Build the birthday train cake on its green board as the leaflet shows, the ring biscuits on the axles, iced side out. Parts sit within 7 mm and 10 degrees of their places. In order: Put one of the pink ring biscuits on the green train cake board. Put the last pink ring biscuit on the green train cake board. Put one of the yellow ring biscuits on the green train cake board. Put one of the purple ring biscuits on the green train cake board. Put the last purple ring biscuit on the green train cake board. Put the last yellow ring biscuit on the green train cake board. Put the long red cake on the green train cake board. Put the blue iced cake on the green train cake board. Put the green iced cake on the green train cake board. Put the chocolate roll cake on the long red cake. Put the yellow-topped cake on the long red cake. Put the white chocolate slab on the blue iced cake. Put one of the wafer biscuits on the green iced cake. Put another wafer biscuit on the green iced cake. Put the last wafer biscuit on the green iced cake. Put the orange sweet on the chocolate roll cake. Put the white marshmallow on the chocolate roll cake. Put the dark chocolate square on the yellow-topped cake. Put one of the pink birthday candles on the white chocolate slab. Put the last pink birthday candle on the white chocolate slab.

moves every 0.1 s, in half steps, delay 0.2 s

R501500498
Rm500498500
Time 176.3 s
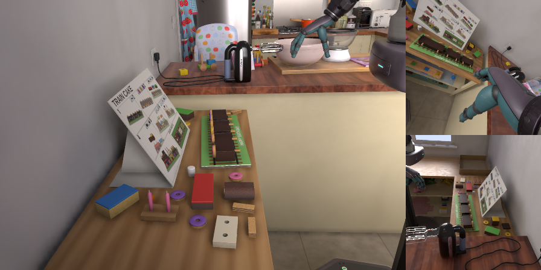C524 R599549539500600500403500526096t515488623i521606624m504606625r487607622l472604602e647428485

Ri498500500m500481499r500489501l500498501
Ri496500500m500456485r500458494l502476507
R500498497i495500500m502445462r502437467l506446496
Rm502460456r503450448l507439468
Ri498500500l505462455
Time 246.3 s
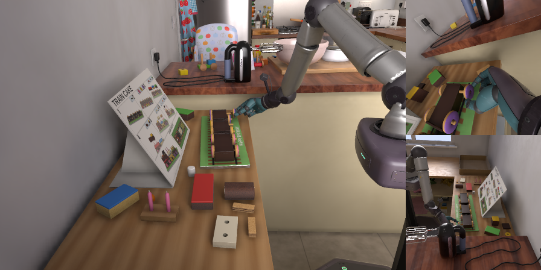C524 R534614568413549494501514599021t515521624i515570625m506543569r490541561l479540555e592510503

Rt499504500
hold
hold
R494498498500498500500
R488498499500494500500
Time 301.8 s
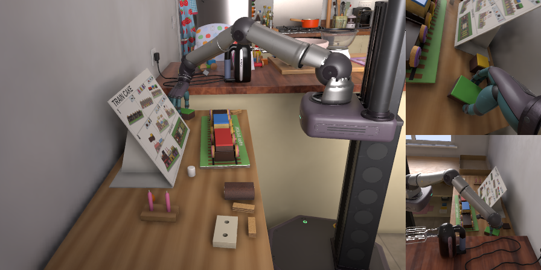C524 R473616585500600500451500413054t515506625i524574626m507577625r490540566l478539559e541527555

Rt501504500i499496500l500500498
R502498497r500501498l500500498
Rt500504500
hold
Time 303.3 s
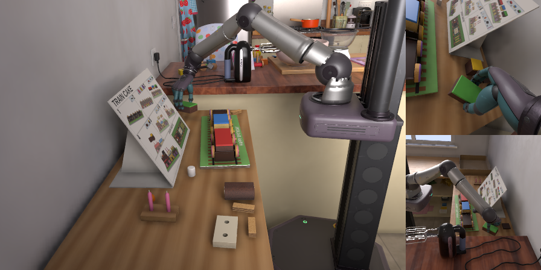C524 R477608584499600499438499421049t515510625i523574626m506574625r490542561l479540555e545515552

R561452456499542502500
R567458455499542502500
R571466453499542502500
R577472452499544502500
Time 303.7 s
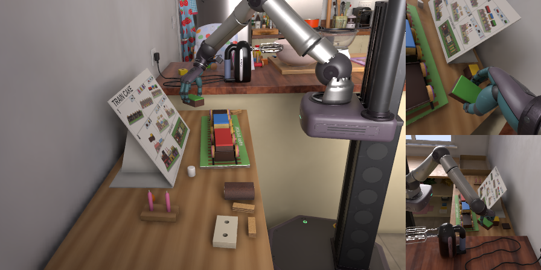C524 R487598578498600499420497441048t515510624i524573625m507573625r490542561l479540555e554499544

R582478451499544502500
R586488449500546500500
R587500447500548500500
R582518448500548497500
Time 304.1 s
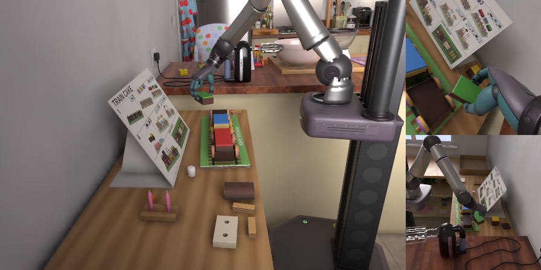C524 R500593570496600499407496463047t515511624i524573625m507573625r490542561l479540555e566486534

R574532452499548494500
R554542462499540492500
R533542475500530493500e508496496
R517530487499518494500
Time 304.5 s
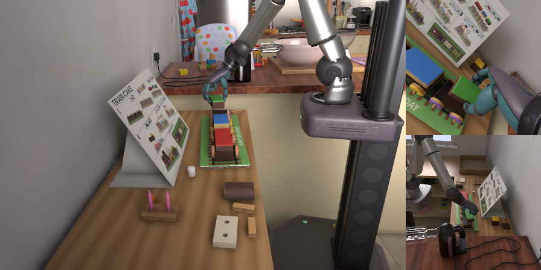C524 R512596561497600500401497489047t515511624i524573625m507573625r490542561l479540555e577479526

R508516496
hold
hold
hold
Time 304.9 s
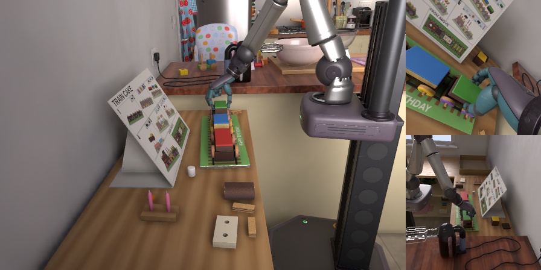C524 R515601559500600500400500500047t515511624i524573625m507573625r490542561l479540555e578478526

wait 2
R497500500504500501500
R493500500509500501500
R494504498
R497508498
R500512500502500501500
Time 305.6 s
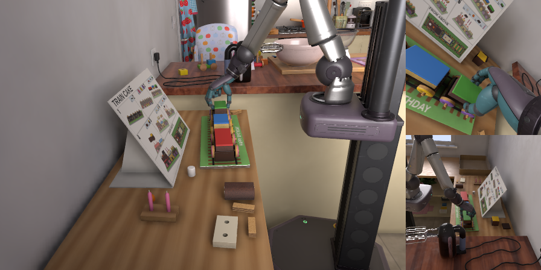C524 R515602559500600501400500500047t515511624i524573625m507573625r490542561l479540555e578478525

R502514501
R502512501
R503512500
hold
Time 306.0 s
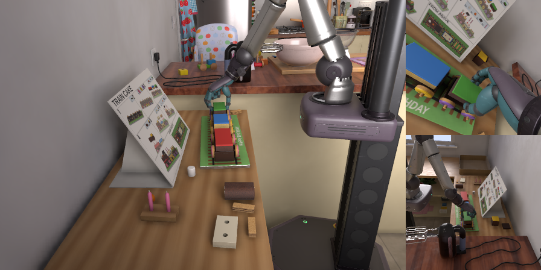C524 R514604559500600503400500500047t515511624i524573625m507573625r490542561l479540555e576479526

hold
R502500501
hold
hold
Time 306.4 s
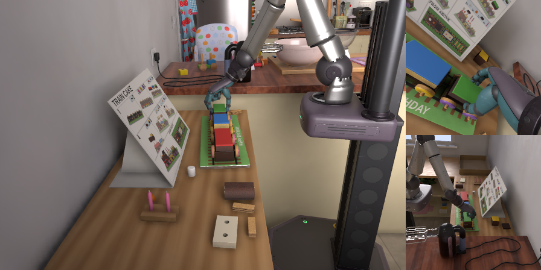C524 R514605559499600503400499500047t515511624i524572625m507573625r490542561l479540555e575480527

hold
hold
Rt500502500i500499500
Rt500499500i500500501m500499500
